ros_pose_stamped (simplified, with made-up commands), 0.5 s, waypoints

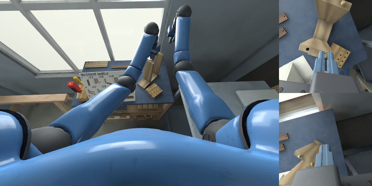R 794 -276 1220, 37 -2 -93, -6 -100 0, 0. L 662 -124 1181, 21 -16 -97, -60 -80 1, 6. Base. Head -2 62. Camera 95 -3 1677, 47 -2 -88, -4 -100 0
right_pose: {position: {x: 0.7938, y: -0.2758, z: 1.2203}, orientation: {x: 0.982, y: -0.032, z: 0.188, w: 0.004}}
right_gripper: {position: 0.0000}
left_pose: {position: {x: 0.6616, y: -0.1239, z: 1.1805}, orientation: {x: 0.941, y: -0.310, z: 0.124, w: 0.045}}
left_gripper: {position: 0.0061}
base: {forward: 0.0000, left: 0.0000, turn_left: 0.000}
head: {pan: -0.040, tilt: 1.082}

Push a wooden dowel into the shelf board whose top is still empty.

right_pose: {position: {x: 0.7941, y: -0.2759, z: 1.2199}, orientation: {x: 0.982, y: -0.032, z: 0.188, w: 0.004}}
right_gripper: {position: 0.0001}
left_pose: {position: {x: 0.6609, y: -0.1247, z: 1.1688}, orientation: {x: 0.942, y: -0.311, z: 0.123, w: 0.041}}
left_gripper: {position: 0.0000}
base: {forward: 0.0002, left: -0.0001, turn_left: 0.000}
